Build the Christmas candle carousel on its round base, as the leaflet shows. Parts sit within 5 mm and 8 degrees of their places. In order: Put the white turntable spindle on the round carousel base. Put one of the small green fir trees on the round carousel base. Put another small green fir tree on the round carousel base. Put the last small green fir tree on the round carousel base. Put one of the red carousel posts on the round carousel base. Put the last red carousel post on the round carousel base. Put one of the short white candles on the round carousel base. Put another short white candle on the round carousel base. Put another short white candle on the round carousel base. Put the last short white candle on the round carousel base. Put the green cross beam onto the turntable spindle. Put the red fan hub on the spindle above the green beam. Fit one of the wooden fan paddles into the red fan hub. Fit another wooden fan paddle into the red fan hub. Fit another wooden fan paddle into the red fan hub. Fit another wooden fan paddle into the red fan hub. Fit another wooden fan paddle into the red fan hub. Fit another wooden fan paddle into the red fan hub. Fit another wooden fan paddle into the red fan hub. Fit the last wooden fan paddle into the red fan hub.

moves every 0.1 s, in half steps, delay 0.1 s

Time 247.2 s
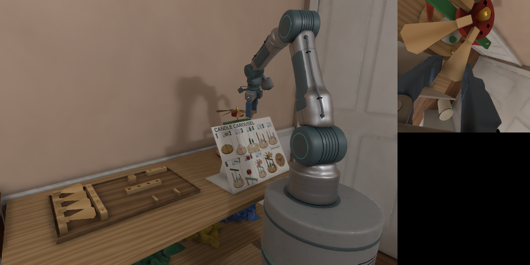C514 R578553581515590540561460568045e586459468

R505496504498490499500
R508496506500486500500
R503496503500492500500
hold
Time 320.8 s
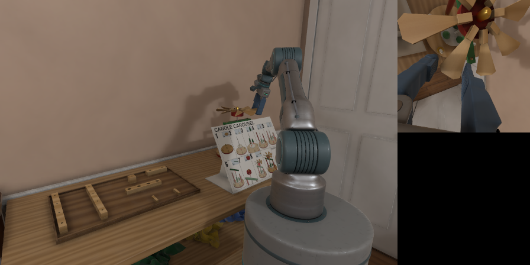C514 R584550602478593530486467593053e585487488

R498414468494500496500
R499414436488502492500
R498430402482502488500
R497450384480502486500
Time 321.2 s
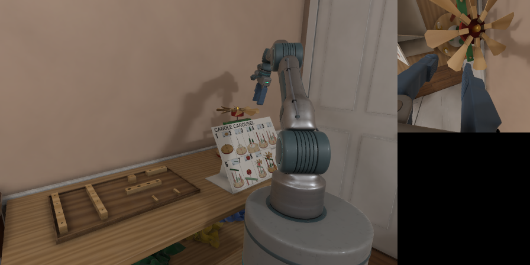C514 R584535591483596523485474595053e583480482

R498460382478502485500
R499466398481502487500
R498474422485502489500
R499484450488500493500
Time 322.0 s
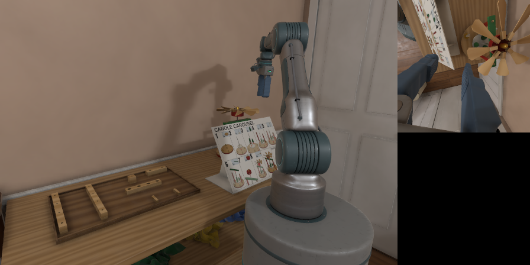C514 R584527568493599509485490598053e579469468

hold
hold
hold
hold
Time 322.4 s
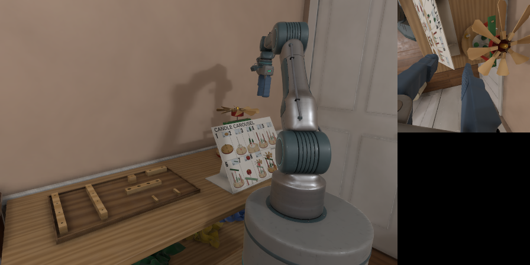C514 R584527568493599509485490598053e579469468

hold
hold
hold
hold
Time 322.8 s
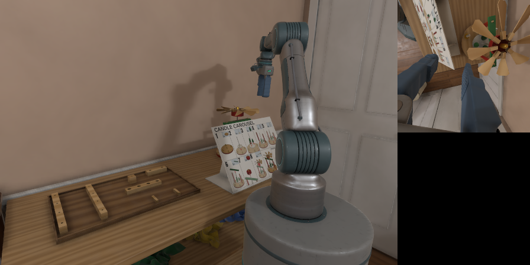C514 R584527568493599509485490598053e579469468

done
